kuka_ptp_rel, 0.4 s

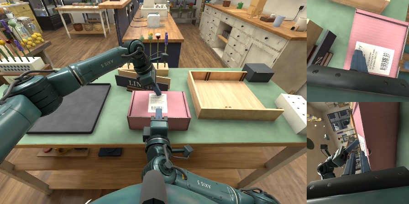R joints 22 13 -69 124 -52 -88 -28, 428 -18 110, 99 -4 -13, -13 1 -99, 13. L joints 81 13 -75 64 -87 77 -43, 567 -22 99, 1 -43 -90, -100 2 -2, 0. Torso joints 362. Base. Head 0 42. Camera 112 0 456, 74 0 -67, 0 -100 0

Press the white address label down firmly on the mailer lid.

R: PTP_REL {A1 -3.84, A2 1.80, A3 -3.71, A4 -1.31, A5 -5.21, A6 0.63, A7 4.72}
L: PTP_REL {A1 0.02, A2 -0.03, A3 0.01, A4 -0.06, A5 0.01, A6 0.03, A7 -0.01}
